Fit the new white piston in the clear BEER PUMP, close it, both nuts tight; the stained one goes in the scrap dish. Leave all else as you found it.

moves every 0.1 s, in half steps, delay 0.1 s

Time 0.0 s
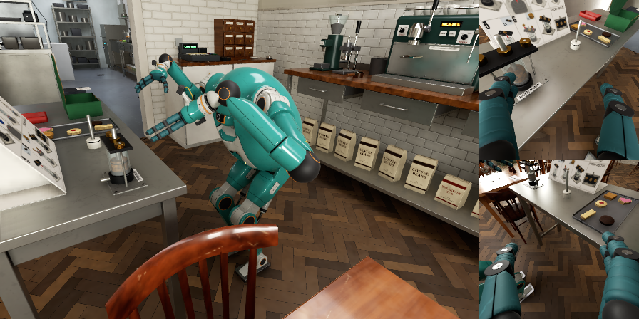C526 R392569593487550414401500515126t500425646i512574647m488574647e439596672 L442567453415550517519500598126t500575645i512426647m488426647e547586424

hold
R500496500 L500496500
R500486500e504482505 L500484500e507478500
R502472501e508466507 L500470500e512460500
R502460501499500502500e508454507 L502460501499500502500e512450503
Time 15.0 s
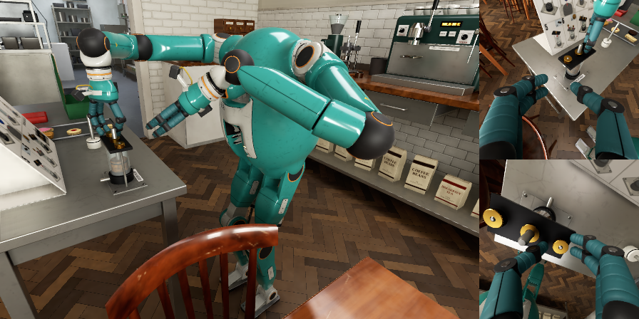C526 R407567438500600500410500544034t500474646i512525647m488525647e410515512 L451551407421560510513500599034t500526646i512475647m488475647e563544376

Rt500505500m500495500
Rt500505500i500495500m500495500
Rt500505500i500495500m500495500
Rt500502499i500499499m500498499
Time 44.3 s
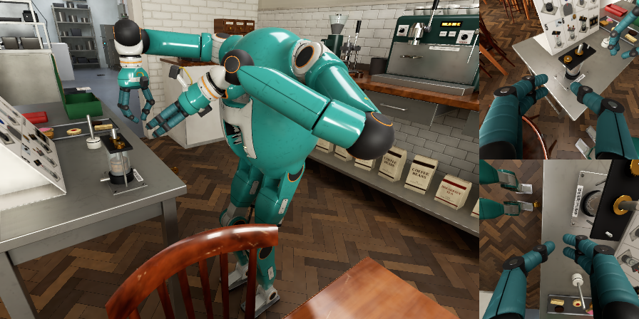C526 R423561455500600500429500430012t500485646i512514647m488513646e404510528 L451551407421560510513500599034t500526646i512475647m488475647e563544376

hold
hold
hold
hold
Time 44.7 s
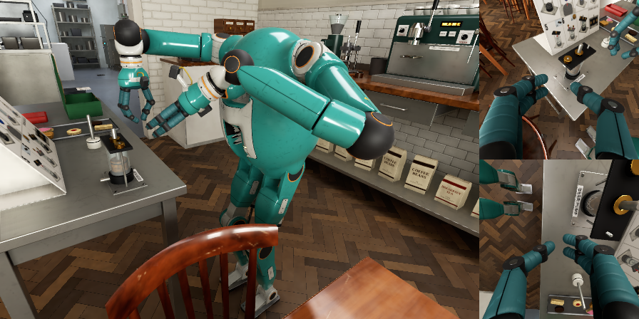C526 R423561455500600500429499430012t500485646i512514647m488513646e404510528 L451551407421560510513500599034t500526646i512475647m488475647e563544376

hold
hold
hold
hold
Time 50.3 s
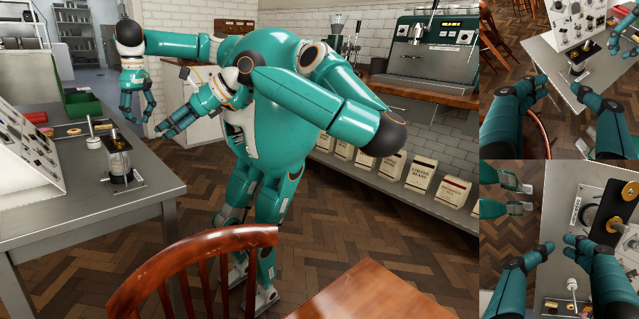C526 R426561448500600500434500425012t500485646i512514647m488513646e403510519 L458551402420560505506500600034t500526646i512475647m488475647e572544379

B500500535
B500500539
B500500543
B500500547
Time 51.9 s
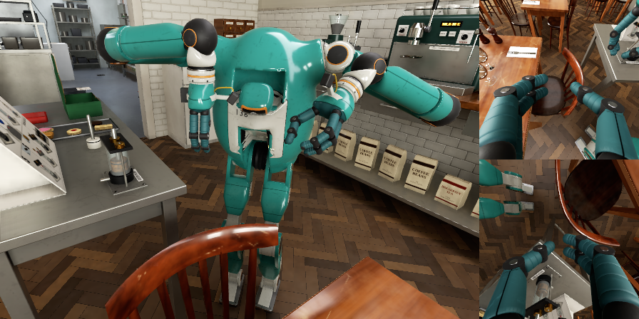C526 R482561401500600500495500400012t500485646i512514647m488513646e420510442 L536551384434560454443500582034t500526646i512475647m488475647e639544437

B500500581
B500500582
B500500584
B500500585
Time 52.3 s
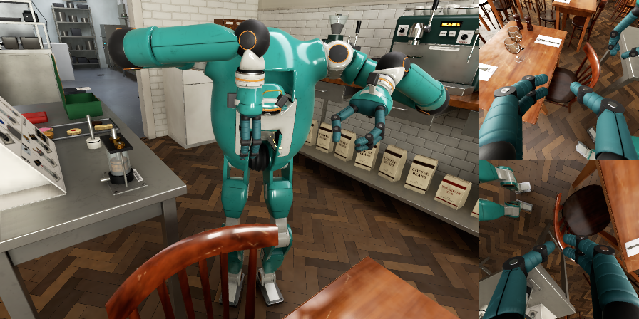C526 R508561394500600500519500402012t500485646i512514647m488513646e438510419 L565551391447560440424500565034t500526646i512475647m488475647e652544467

B500500585
B500500586
B500500588
B500500588
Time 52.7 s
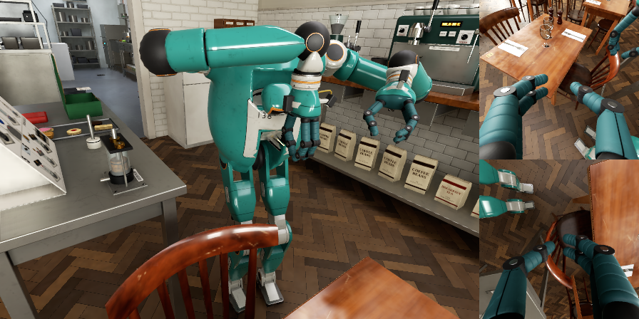C526 R537561394500600500544500410012t500485646i512514647m488513646e463510400 L592551406465560428410500544034t500526646i512475647m488475647e657544502

B500500587
B500500588
B500500588
B500500586
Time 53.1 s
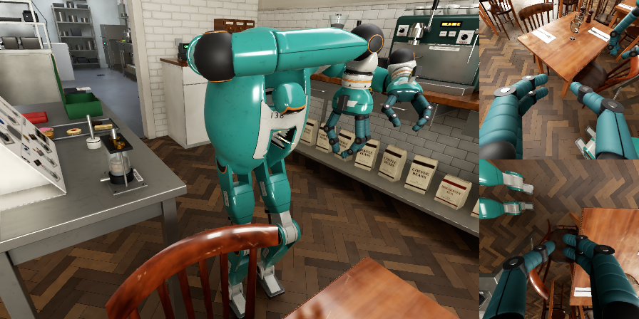C526 R566561402500600500566500425012t500485646i512514647m488513646e493510388 L616551428485560421402500518034t500526646i512475647m488475647e653544538

B500500586
B500500585
B500500584
B500500583
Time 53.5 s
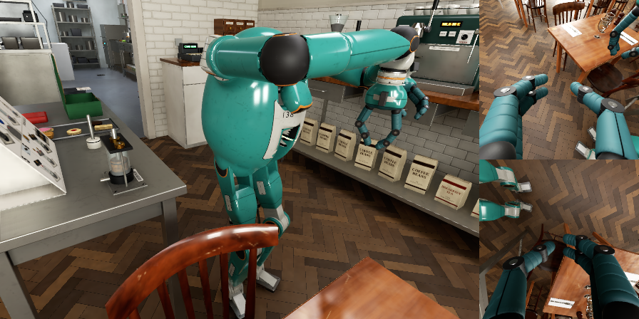C526 R591561417500600500583500445012t500485646i512514647m488513646e524510384 L633551455506560420400500492034t500526646i512475647m488475647e640544571

B500500581
B500500580
B500500578
B500500576
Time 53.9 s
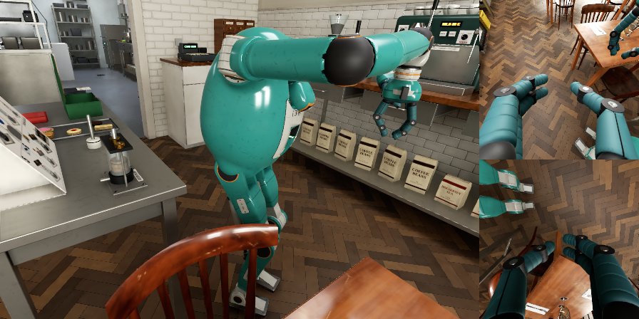C526 R611561436500600500594500467012t500485646i512514647m488513646e554510388 L642551484526560424405500468034t500526646i512475647m488475647e620544598

B500500574
B500500572
B500500569
B500500566
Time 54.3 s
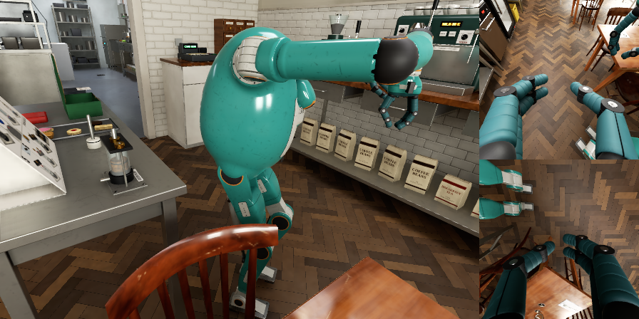C526 R624561458500600500599500489012t500485646i512514647m488513646e579510398 L643551511542560432415500447034t500526646i512475647m488475647e597544617

B500500564
B500500561
B500500557
B500500555
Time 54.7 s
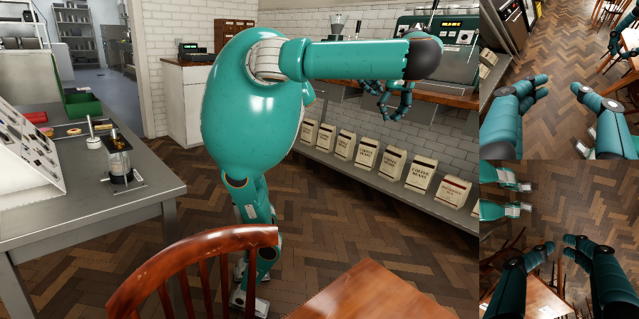C526 R631561479500600500600500509012t500485646i512514647m488513646e599510411 L640551534555560441427500432034t500526646i512475647m488475647e573544629

B500500552
B500500548
B500500544
B500500540
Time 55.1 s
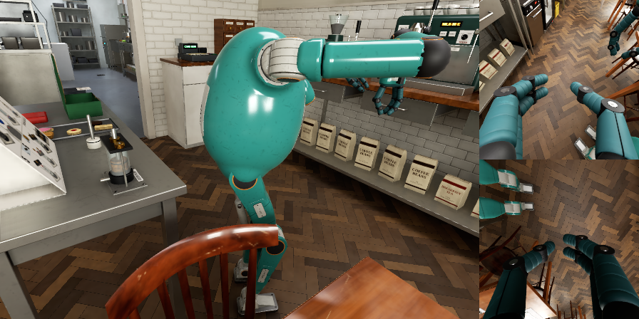C526 R634561496500600500597500524012t500485646i512514647m488513646e613510425 L634551552563560451439500421034t500526646i512475647m488475647e553544636

B500500536
B500500533
B500500529
B500500525
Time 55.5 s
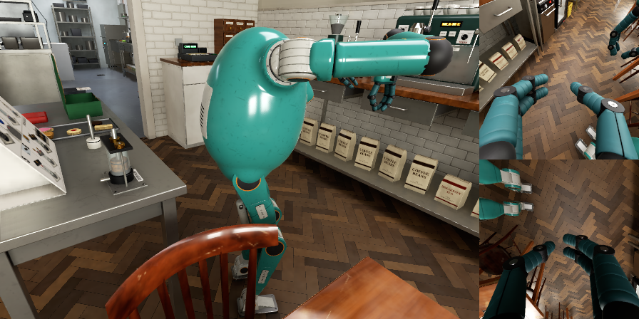C526 R634561509500600500594500535012t500485646i512514647m488513646e621510435 L627551565568560458448500415034t500526646i512475647m488475647e538544639

B500500521
B500500517
B500500513
B500500509
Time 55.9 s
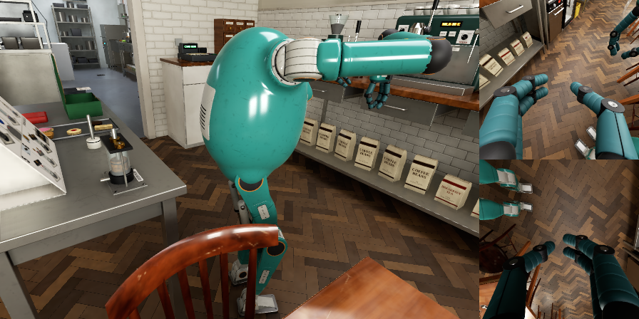C526 R633561516500600500591500541012t500485646i512514647m488513646e625510442 L623551572571560463454500411034t500526646i512475647m488475647e529544639

B500500505
hold
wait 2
B500501499
B500502496
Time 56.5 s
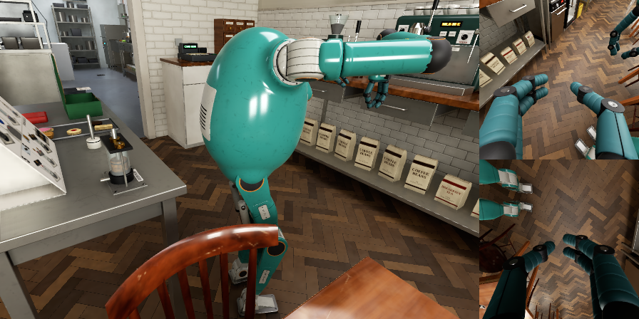C526 R633561518500600500590499543012t500485646i512514647m488513646e626510444 L622551573572560464455500411034t500526646i512475647m488475647e527544639

B499504493
B499506490
B498508487
B498509483
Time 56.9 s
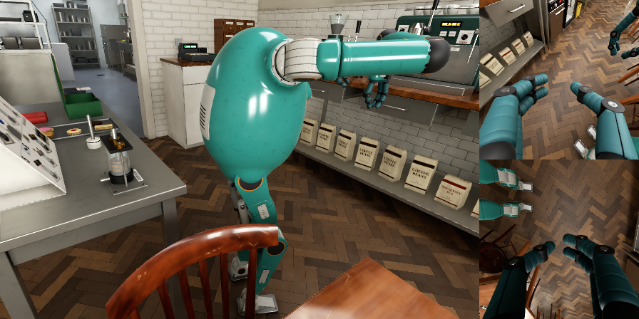C526 R633561517500600500591499541012t500485646i512514647m488513646e625510443 L623551573571560463454500411034t500526646i512475647m488475647e529544641

B498510480
B498512477
B498514475
B497516472
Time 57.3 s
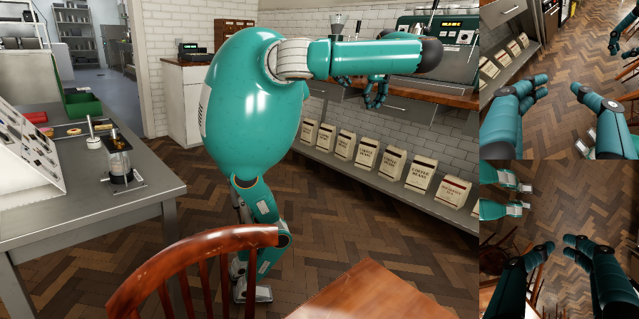C526 R631561515500600500593499536012t500485646i512514647m488513646e619510441 L624551571569560459448500414034t500526646i512475647m488475647e535544644

B497517469
B497519466
B497520464
B496521461
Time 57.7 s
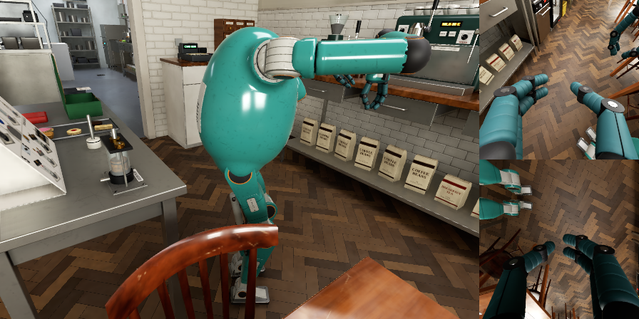C526 R628561512501600500596499527012t500485646i512514647m488513646e609510439 L627551568564560452441500419034t500526646i512475647m488475647e544544649

B496523459
B496524456
B496526453
B496527450
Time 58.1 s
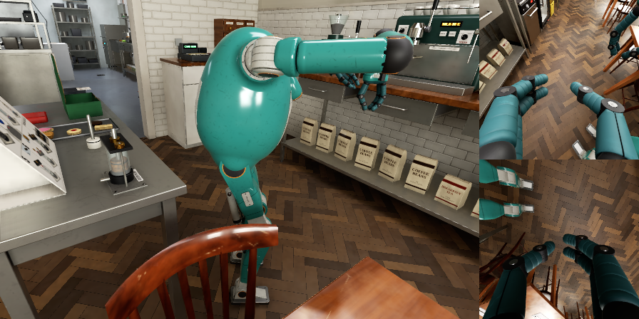C526 R624561508501600500599499515012t500485646i512514647m488513646e596510438 L630551564558560445431500427034t500526646i512475647m488475647e558544654

B496528449
B496529447
B495531445
B495532443
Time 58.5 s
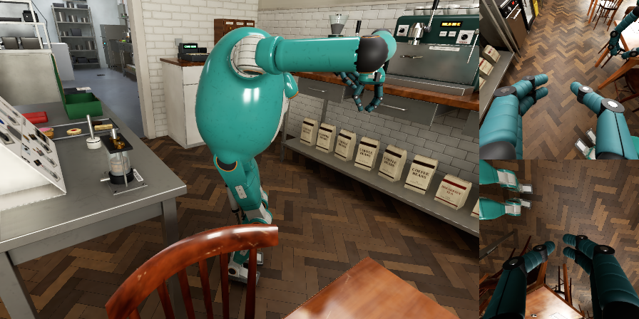C526 R619561503501600500600499499012t500485646i512514647m488513646e580510439 L633551557549560437421500439034t500526646i512475647m488475647e576544658

B495533440
B495534438
B495535437
B495535436
